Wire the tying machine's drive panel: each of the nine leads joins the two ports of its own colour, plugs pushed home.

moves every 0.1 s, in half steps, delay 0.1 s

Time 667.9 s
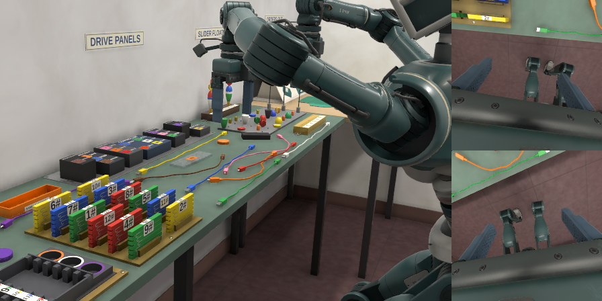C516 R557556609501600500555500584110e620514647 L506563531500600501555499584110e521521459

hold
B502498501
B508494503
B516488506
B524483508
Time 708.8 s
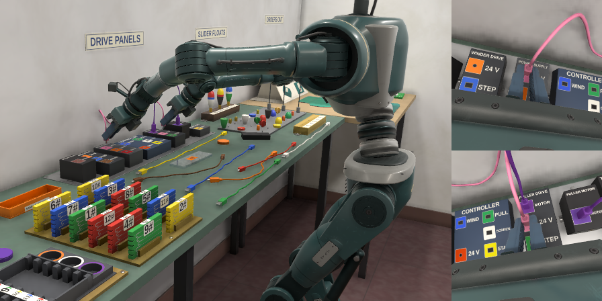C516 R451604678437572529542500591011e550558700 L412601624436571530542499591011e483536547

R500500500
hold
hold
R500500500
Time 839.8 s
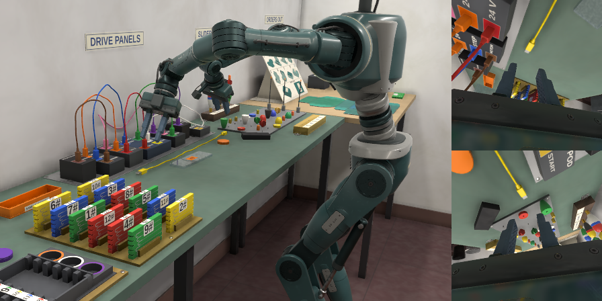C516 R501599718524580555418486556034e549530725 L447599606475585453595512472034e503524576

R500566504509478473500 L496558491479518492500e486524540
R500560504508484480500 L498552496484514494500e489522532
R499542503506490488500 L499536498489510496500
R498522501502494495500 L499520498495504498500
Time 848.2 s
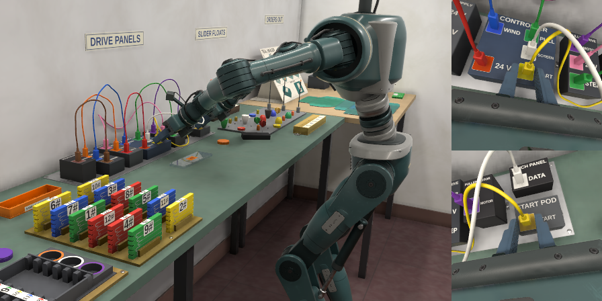C516 R479613714436571530542499591028e562547749 L447609653431564533542499591028e508547569

R516482492 L518484491
R532464484 L536466483e512480470
R547448478 L550452476e518470458
R558438472 L561442471e524470453
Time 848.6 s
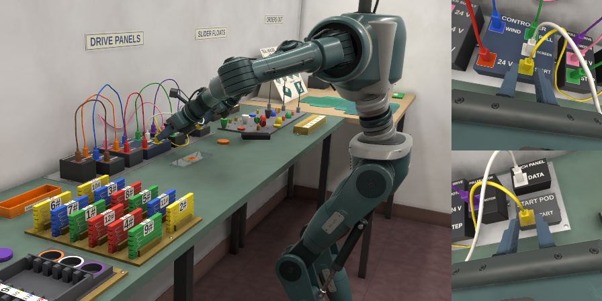C516 R483609712436571530542499591028e562545751 L452606651431564533542499591028e510545565

R562436472 L565440469e529474450
R560440473 L561440471e529474455
R553446477 L556446473
R538460482 L540460481
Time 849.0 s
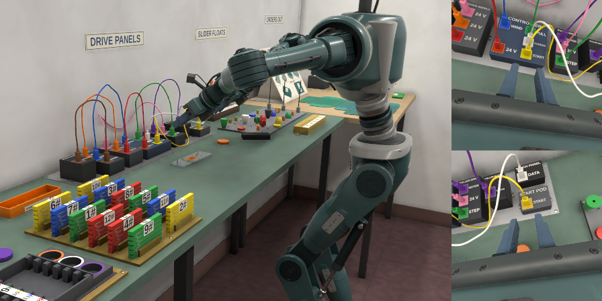C516 R496595706436571530542499591028e564539755 L465593644430564533542499591028e516539555

R523476489 L523474489
R511490495 L511490495
hold
hold
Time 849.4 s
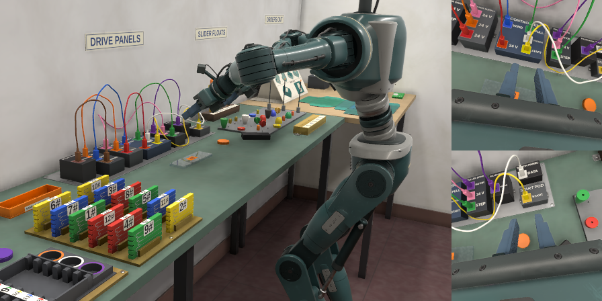C516 R502589703436571530542499591028e564536755 L472586641431564533542499591028e519536551

hold
hold
hold
L499502498
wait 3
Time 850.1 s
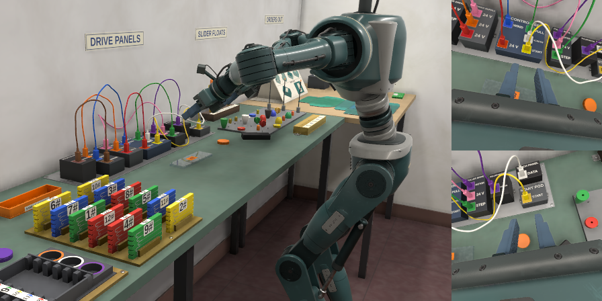C516 R502589703436571530542499591028e564536755 L472587641431564533542499591028e519536551

hold
hold
hold
hold
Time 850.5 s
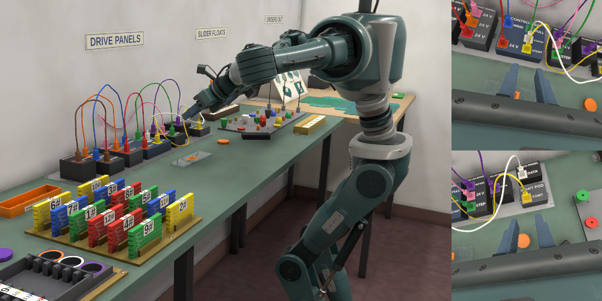C516 R502589703436571530542499591028e564536755 L472587641431564533542499591028e519536551

hold
hold
hold
hold
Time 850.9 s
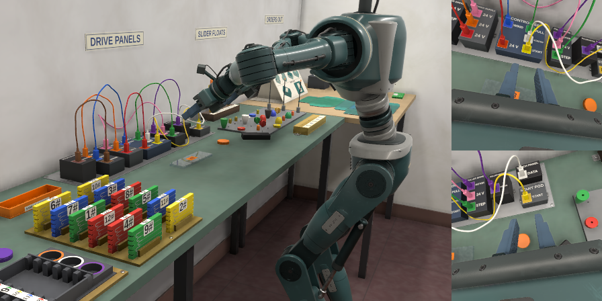C516 R502589703436571530542499591028e564536755 L472587641431564533542499591028e519536551

done
